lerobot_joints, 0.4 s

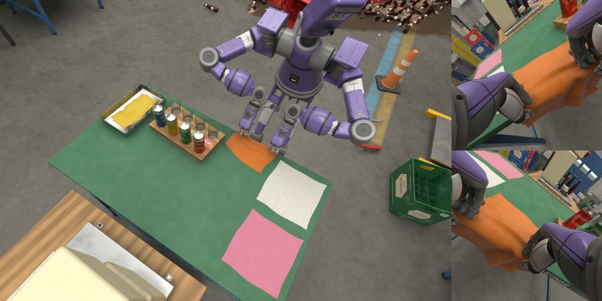R joints 100 40 -108 134 -152 86 -76, 388 -76 15, -4 0 -100, 100 -1 -4, 13, tips 15 33 125, 21 61 125, 4 61 125, -12 61 122. L joints 94 43 -102 134 26 -86 98, 390 82 15, -4 0 -100, -100 1 4, 13, tips 15 -33 125, 21 -61 125, 4 -61 125, -13 -62 122. Torso joints 443. Base. Camera 1117 171 1035, -48 -23 -85, -53 85 6
{"right_j1.pos": 100.0, "right_j2.pos": 39.7, "right_j3.pos": -108.3, "right_j4.pos": 133.8, "right_j5.pos": -152.0, "right_j6.pos": 86.1, "right_j7.pos": -75.9, "right_grip.pos": 14, "right_thumb_x.pos": 15.1, "right_thumb_y.pos": 32.9, "right_thumb_z.pos": 124.6, "right_index_x.pos": 21.3, "right_index_y.pos": 61.0, "right_index_z.pos": 125.3, "right_middle_x.pos": 3.7, "right_middle_y.pos": 61.2, "right_middle_z.pos": 125.2, "right_ring_x.pos": -12.4, "right_ring_y.pos": 61.3, "right_ring_z.pos": 121.6, "left_j1.pos": 94.1, "left_j2.pos": 42.7, "left_j3.pos": -101.9, "left_j4.pos": 133.9, "left_j5.pos": 26.4, "left_j6.pos": -86.4, "left_j7.pos": 97.7, "left_grip.pos": 14, "left_thumb_x.pos": 15.1, "left_thumb_y.pos": -32.7, "left_thumb_z.pos": 124.6, "left_index_x.pos": 21.2, "left_index_y.pos": -60.8, "left_index_z.pos": 125.2, "left_middle_x.pos": 3.8, "left_middle_y.pos": -60.9, "left_middle_z.pos": 125.0, "left_ring_x.pos": -12.7, "left_ring_y.pos": -61.8, "left_ring_z.pos": 121.8, "t1.pos": 443.1, "forward.pos": 0.0, "left.pos": 0.0, "turn_left.pos": 0.0}

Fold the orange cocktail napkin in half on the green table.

{"right_j1.pos": 100.0, "right_j2.pos": 39.6, "right_j3.pos": -108.3, "right_j4.pos": 133.6, "right_j5.pos": -151.9, "right_j6.pos": 86.0, "right_j7.pos": -75.9, "right_grip.pos": 15, "right_thumb_x.pos": 15.2, "right_thumb_y.pos": 33.5, "right_thumb_z.pos": 124.5, "right_index_x.pos": 21.7, "right_index_y.pos": 64.4, "right_index_z.pos": 126.2, "right_middle_x.pos": 3.7, "right_middle_y.pos": 60.7, "right_middle_z.pos": 125.8, "right_ring_x.pos": -12.3, "right_ring_y.pos": 60.7, "right_ring_z.pos": 121.7, "left_j1.pos": 94.1, "left_j2.pos": 42.6, "left_j3.pos": -101.9, "left_j4.pos": 133.8, "left_j5.pos": 26.4, "left_j6.pos": -86.2, "left_j7.pos": 97.6, "left_grip.pos": 15, "left_thumb_x.pos": 15.0, "left_thumb_y.pos": -33.0, "left_thumb_z.pos": 124.2, "left_index_x.pos": 21.3, "left_index_y.pos": -63.4, "left_index_z.pos": 126.0, "left_middle_x.pos": 3.9, "left_middle_y.pos": -60.7, "left_middle_z.pos": 125.0, "left_ring_x.pos": -12.7, "left_ring_y.pos": -61.7, "left_ring_z.pos": 121.8, "t1.pos": 443.0, "forward.pos": -0.1, "left.pos": 0.0, "turn_left.pos": 0.0}
